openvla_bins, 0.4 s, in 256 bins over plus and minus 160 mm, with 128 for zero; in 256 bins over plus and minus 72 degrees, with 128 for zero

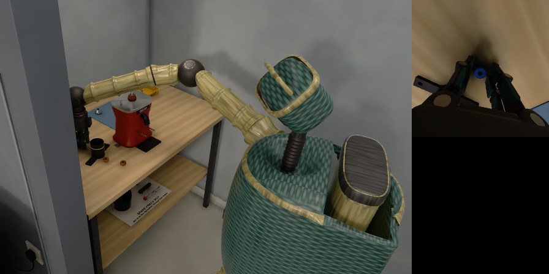R -554 24 1567, -10 82 57, 1 -57 82, 36. Base. Camera 991, 10 -81 -57

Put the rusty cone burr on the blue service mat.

133 93 104 132 129 136 81 128 128 128
